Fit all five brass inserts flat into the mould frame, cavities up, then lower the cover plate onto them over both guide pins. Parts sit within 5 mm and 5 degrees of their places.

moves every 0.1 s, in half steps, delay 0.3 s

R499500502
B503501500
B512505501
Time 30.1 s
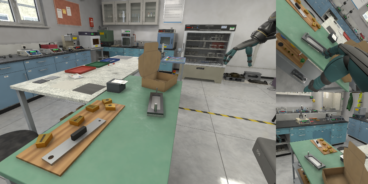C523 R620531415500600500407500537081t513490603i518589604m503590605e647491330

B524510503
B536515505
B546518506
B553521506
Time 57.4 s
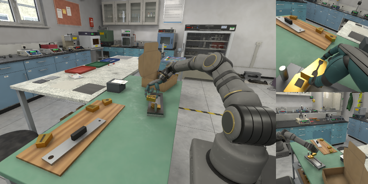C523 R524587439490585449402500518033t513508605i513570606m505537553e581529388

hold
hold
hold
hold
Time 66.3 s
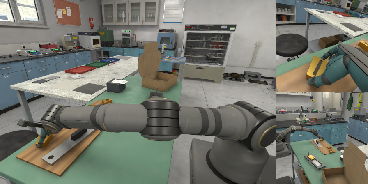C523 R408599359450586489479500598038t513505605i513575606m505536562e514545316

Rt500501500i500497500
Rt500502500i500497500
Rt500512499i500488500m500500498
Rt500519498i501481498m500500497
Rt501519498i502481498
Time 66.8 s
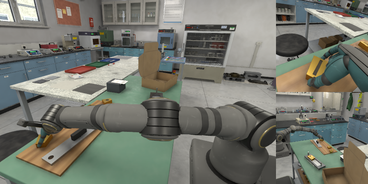C523 R408599359450586489479500598039t513504605i513574605m505537562e514545316

Rt501520497i502479497m500500497
R501492501t501521497
R501484501m500500497
R500468503t501520497i502479497
R500450503
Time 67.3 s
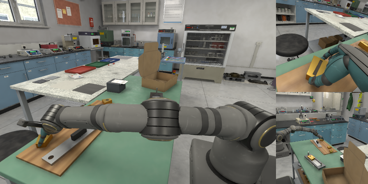C523 R408599359450586489479500598033t513509605i513571606m505537559e514545316

R501440501t503520497m500500498
R501436501
R503450500
Rm500501498
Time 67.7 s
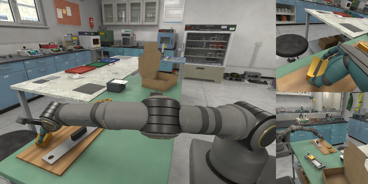C523 R408596359450586489479500598033t512509605i513571606m505537556e514543316

hold
hold
hold
B500497500
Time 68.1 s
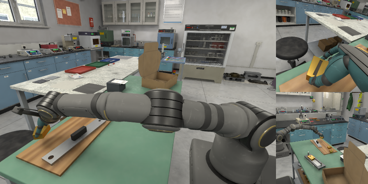C523 R408588359450586489479500598033t512509605i513571606m505537554e515540317

B500488500
B499475500
B499461500
B499449500
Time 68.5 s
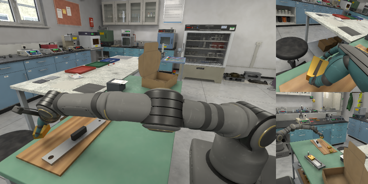C523 R408588359450586490479499598033t512509605i513571606m505538553e515540317

B499441500
B499436500
B499436500
B499439501
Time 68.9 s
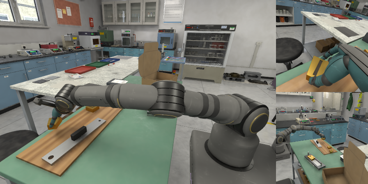C523 R414588376450586489479500598033t512509605i513571606m505538553e520540331

B499446501
Rt504520497i501479497 B500456500
B500468500
B500482500
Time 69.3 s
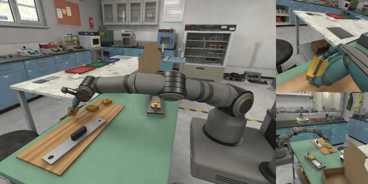C523 R423588400450586489479500598033t512509605i513571606m505538553e529540355

hold
hold
hold
hold
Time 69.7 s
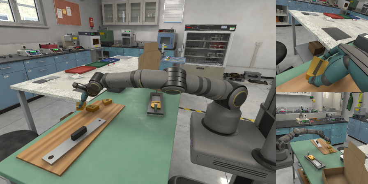C523 R427587412450586489479500598033t514509605i512571605m505538553e534540369

Rt501520497
hold
hold
R528490511500498500500
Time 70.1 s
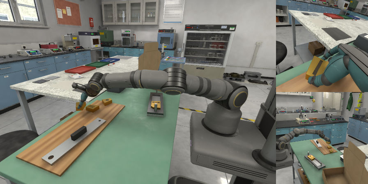C523 R427588411450586489479500598033t514509605i512571605m505538553e533540369

R557486524500494500500
R591486539500484500500
R616490547500472500500
R632498553499460499500t500520497
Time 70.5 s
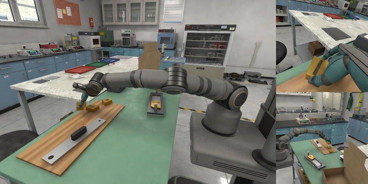C523 R428587411450586489478500598033t514509605i512571605m505538553e534539368

R635502553499456499500
R621498544501456499500
R603492535503460500500
R590490532503464500500
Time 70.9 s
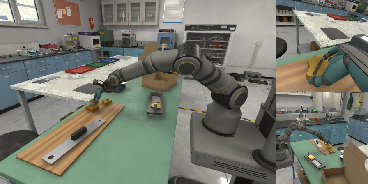C523 R446587419452586481464500593033t513509605i512571605m505538553e543520369

R583490534501466501500
R581490535500468500500
R581488535499468501500
R584488538499468501500
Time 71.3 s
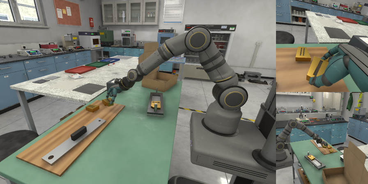C523 R463587425458586472444500583033t512509605i512571605m505538553e557504390

R594490541499464501500
R603490547499460501500
R615490552499456501500
R622488555499454501500
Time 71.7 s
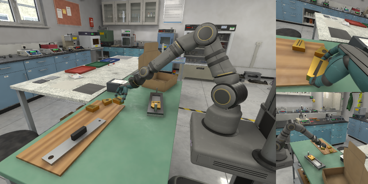C523 R477587429463586465430499572033t512509605i512571605m505538553e573502409

R628488558497452503500
R631490558497450503500
R632492559497450503500e609558531
R632496556499454501500
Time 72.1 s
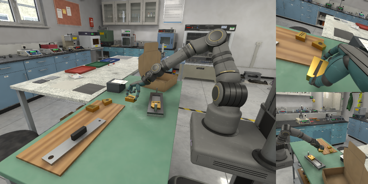C523 R495587437473587458415499553033t512509605i512571605m505538553e594507424

R625500552497462500500
R610504545497472500500
R588514536
R565520526
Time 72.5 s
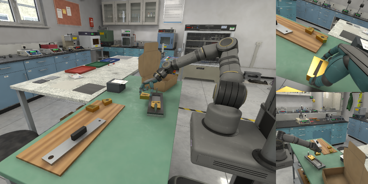C523 R516586445484587453404498529033t512509605i512571605m505538553e612516430

R539518516
hold
hold
hold
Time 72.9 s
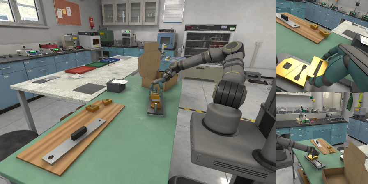C523 R530589450488586451402498520033t512509605i512571605m505538553e621520430

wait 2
Rt503520497
R499498499
hold
R497498497
hold
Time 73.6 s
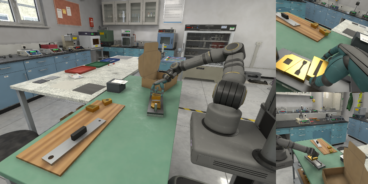C523 R532590451489586450402498519033t512509605i512571605m505538553e622521430

hold
hold
R499498501500498500500
R500500500499494499500
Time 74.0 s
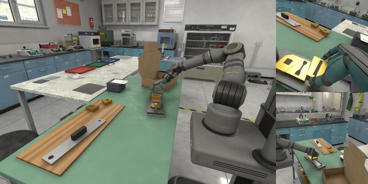C523 R532590451489586450402498520033t512509605i512571605m505538553e622521430

R500506500499490499500
R500512500
R500516500
R500518500
R500516500
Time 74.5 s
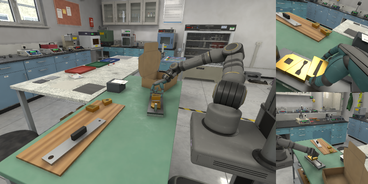C523 R532590451490586449401499517033t512509605i512571605m505538553e621522431

R499516499
R498514496
R498512496
R498512496
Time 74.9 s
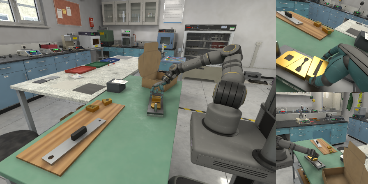C523 R532593451491586449401499515033t512509605i512571605m505538553e621524432

R499510499
R499508499
hold
hold
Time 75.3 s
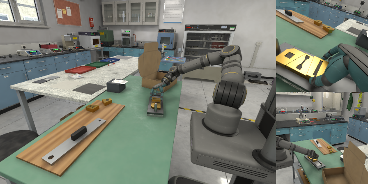C523 R532596450492586449401499515033t512509605i512571605m505538553e621525433

hold
R499500499t501510499i501489499
R499498499t499500500i500499500
R499496499t500499500i500501500
R499492499t500499500i500502500
R494478500t500499500i500502500
R484464499t500498500i500503500
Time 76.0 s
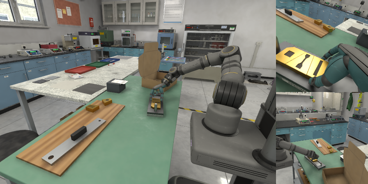C523 R532597450491586449401499515035t512507605i512571605m505538553e621525433

R450454499504496498500t501491500i500508500m500499503
R418454496510490498500t501491500i501508500m500498506
R393464493518482498500t501494500m500498506
R386476492528474498500m500500505
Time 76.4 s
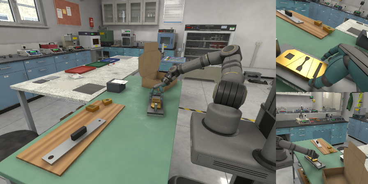C523 R531594450491586449401499515038t512505605i512574605m505538553e620524432

R385486491535470499500m500500504
R385490491537468501500
R385492491538466502500m500500502
R386494489539466505500
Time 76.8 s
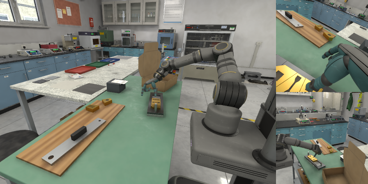C523 R517588449497590456400500507049t513497605i513581605m505536559e609521435

R386494489540466506500e407518502
R389494489539466508500e408522498
R390494491537466509500
R390496491536466511500
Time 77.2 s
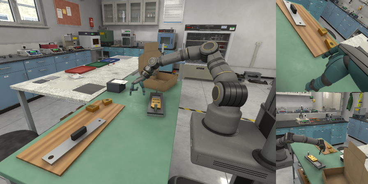C523 R499587448503597475401500488049t513497605i513581605m505536562e592521436

R390496491536466514500
R390496491535468515500
R392498492532470515500
R395504492526474516500
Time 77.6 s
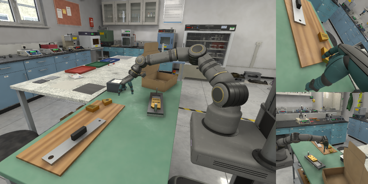C523 R481587448501600496405500469049t513497605i513581605m505536562e577525436

R409512494518482510500
R430522497510490506500
R459520498
hold
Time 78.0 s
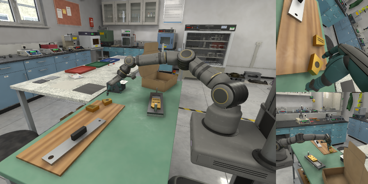C523 R463586447492599514412500452049t513497605i513581605m505536562e562532432

hold
hold
hold
R501520501t500502500i500498500
